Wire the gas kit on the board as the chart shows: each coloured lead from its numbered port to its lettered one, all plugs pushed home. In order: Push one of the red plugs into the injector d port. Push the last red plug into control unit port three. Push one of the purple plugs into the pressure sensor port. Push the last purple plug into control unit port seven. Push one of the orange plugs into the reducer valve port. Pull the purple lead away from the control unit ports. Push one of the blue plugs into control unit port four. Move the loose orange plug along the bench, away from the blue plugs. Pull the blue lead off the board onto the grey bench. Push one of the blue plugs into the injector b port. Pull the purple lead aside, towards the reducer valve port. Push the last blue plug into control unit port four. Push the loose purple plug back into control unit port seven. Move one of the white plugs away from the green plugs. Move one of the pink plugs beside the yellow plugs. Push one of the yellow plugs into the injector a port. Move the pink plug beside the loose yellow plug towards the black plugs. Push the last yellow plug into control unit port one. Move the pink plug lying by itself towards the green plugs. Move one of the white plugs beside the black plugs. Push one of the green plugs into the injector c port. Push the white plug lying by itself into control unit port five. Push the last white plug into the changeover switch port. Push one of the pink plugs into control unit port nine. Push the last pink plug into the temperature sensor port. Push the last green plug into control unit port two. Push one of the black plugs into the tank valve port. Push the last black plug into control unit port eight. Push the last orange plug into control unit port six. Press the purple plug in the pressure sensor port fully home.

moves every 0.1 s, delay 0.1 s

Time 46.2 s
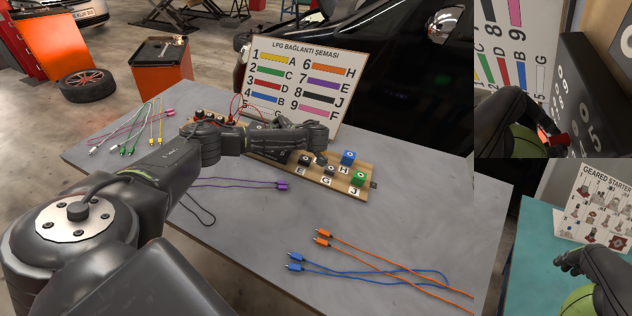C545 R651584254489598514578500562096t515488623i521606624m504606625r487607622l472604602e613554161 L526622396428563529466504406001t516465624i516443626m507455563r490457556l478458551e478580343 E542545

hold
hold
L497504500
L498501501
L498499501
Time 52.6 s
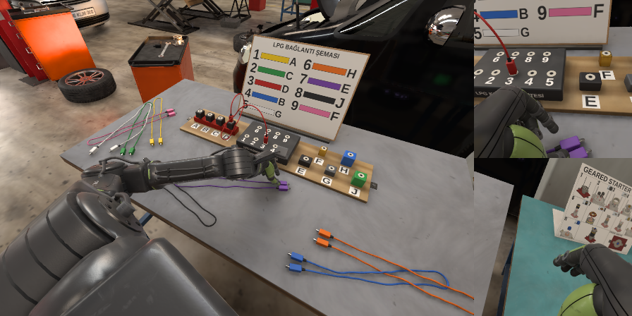C545 R651584254489599514578500562096t515488623i521606624m504606625r487607622l472604602e614554161 L532628358549587495489500401012t516472624i515434626m506456574r490460566l478460559e429597327 E542545

L504510498
L498510500
L497512499t499500500
L498512494t497500500
L498511489
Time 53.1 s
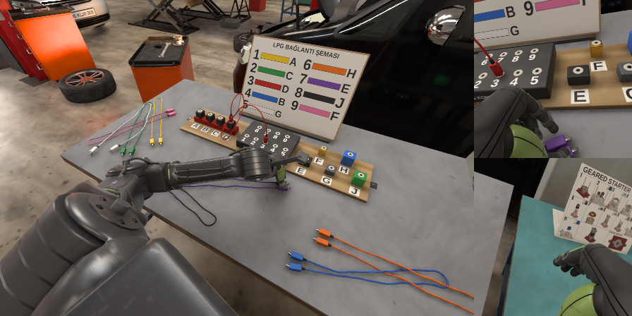C545 R652584254490598514578500562096t515488623i521606624m504606625r487607622l472604602e614554162 L536631357541591495488500401011t518471624i515434626m506456574r490460566l478460559e437599330 E542545

L499511489t494504502
L499510491t493508503
L497509494t496505501
L496509493t501501500
L495509492t502499499
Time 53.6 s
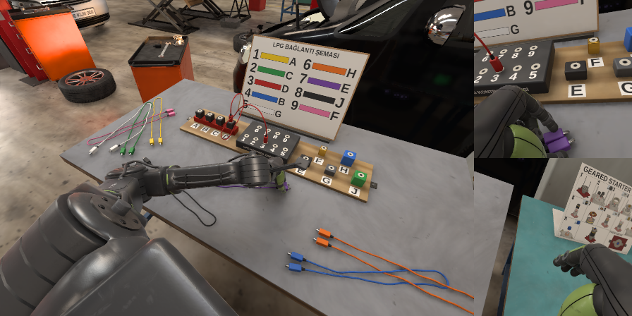C545 R651584254489598514578500562096t515488623i521606624m504606625r487607622l472604602e614554161 L535631353542591497489502401014t513473625i515432626m506456574r490460566l478460559e436600328 E542545

L495509492i500505499
L495509494
L496508496i499509498
L497500497i499510498
L495493498497500500500i499511498
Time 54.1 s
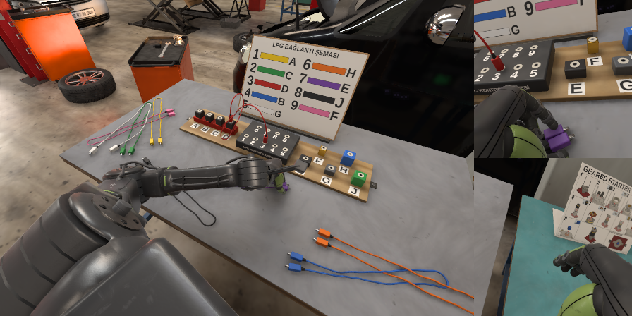C545 R651584254489598514578500562096t515488623i521606624m504606625r487607622l472604602e614554161 L534631352542591497489502401014t515472624i516429626m506456574r490460566l478460559e435600328 E542545

L486490501498500493500
L477491503498500485500i499500500
L472493503498500482500i499496501
L474494503498500482500
L485496502498500489500
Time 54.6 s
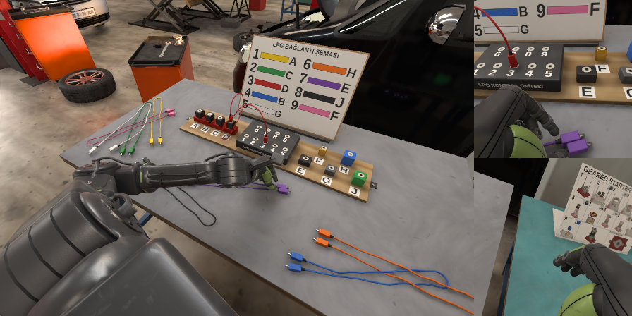C545 R651584254489598514578500562096t515488623i521606624m504606625r487607622l472604602e614554161 L527628352556583494489500401010t515472624i515438625m506456574r490460566l478460559e420593324 E542545

L495499500499500496500i500498500
L500499500
hold
hold
hold
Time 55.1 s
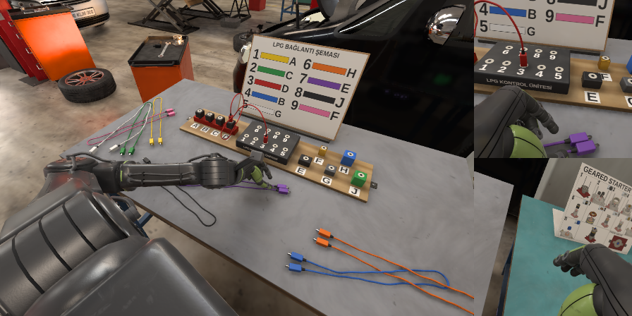C545 R651584254489598514578500562096t515488623i521606624m504606625r487607622l472604602e614554161 L523626353564576493489500401011t515472624i515435625m506456574r490460566l478460559e413588322 E542545

L511501496501501505500
L524502491502503510500e533523510
L531501489502503512500e543525513
L530501489502503513500
L529501489502503513500
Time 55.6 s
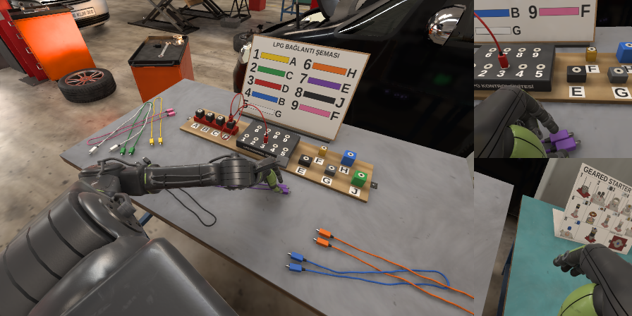C545 R651584254489598514578500562096t515488623i521606624m504606625r487607622l472604602e614554161 L533628349553585493485501401012t515472624i515435625m506456574r490460566l478460559e425595325 E542545

L527502490501503512500
L517505493501502507500
L504510497
L498511499
L497508500
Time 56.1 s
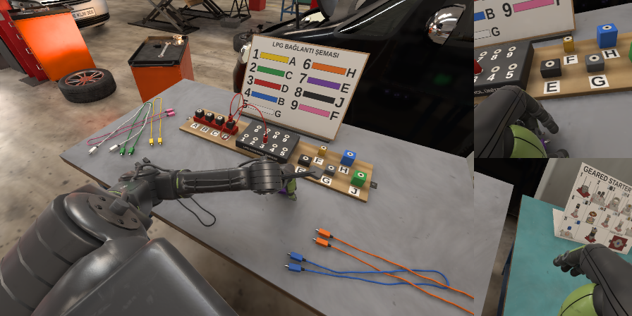C545 R651584254489598514578500562096t515488623i521606624m504606625r487607622l472604602e613554161 L542632346540591493482500402012t515472624i515435625m506456574r490460566l478460559e442603328 E542545

L495504501
L491501501
L491499499
L492499496
L490499495
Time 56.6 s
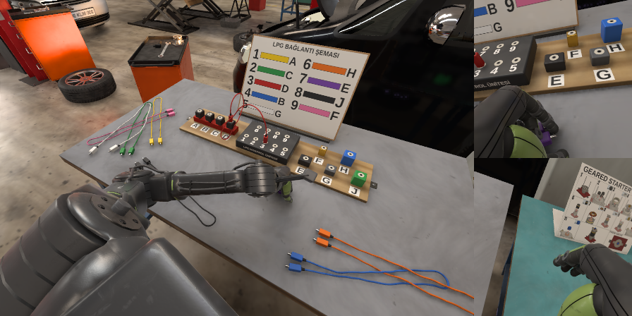C545 R651584254489598514578500562096t515488623i521606624m504606625r487607622l472604602e614554161 L539633346540591493482500402012t515472624i515435625m506456574r490460566l478460559e439603327 E542545

L487499497
L488500498
L490500499
L493499497
L495499496
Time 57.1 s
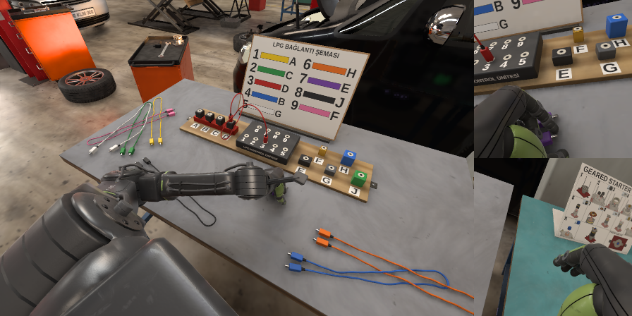C545 R651584254489598514578500562096t515488623i521606624m504606625r487607622l472604602e614554161 L534634344540591493482500402012t515472624i515435625m506456574r490460566l478460559e433601326 E542545

hold
L498498500
L499490501
L497483502500500499500
L488486504499500492500e477483501
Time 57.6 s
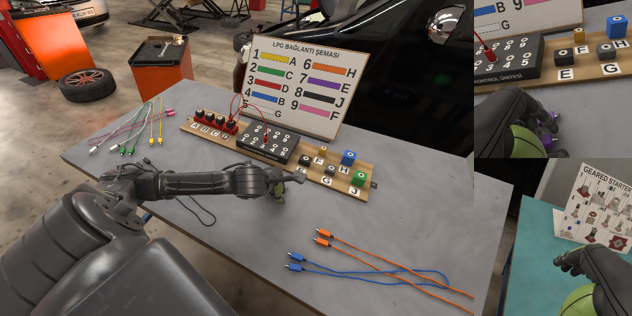C545 R651584254489598514578500562096t515488623i521606624m504606625r487607622l472604602e614554161 L533631344540591493482500402012t515472624i515435625m506456574r490460566l478460559e433600326 E542545

L478492505497500485500
L473494505496500482500
L475495504497500483500
L485496502498501489500
hold
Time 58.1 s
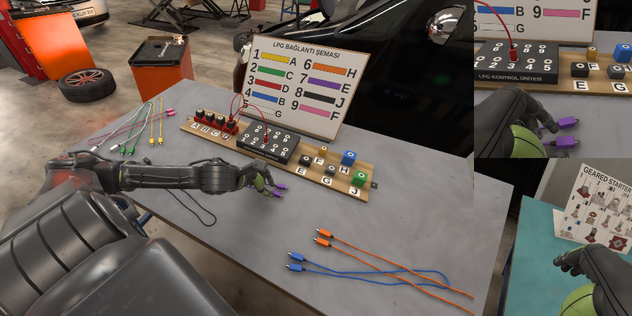C545 R652584254489598514578500562096t515488623i521606624m504606625r487607622l472604602e614554161 L523627346562578489482500402012t515472624i515435625m506456574r490460566l478460559e414587323 E542545

hold
hold
hold
hold
L499501503500506500500
L499504506500511500500
